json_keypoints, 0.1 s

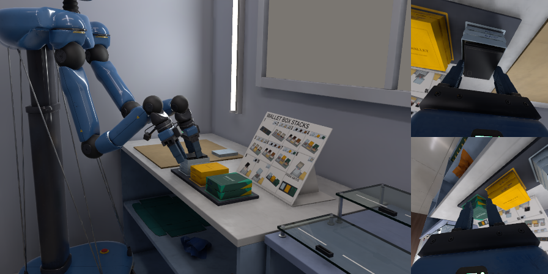R 514 -359 128, 47 -10 -88, 21 98 0, 32. L 566 -147 96, 28 12 -95, -42 91 -1, 68. Base. Camera 551 -1755 513, 4 98 -21, 100 -4 1
{"right": {"points": [457.2, -346.9, 233.4, 508.6, -384.1, 128.2, 519.3, -333.1, 128.3]}, "left": {"points": [531.9, -161.6, 209.8, 547.5, -107.2, 95.2, 584.4, -187.0, 96.0]}, "base": [0.0, 0.0, 0.000]}

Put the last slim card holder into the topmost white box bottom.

{"right": {"points": [457.2, -346.8, 233.4, 508.6, -384.0, 128.3, 519.3, -333.0, 128.4]}, "left": {"points": [531.7, -161.6, 210.0, 545.2, -102.6, 95.4, 586.2, -191.5, 96.4]}, "base": [0.1, 0.0, 0.000]}
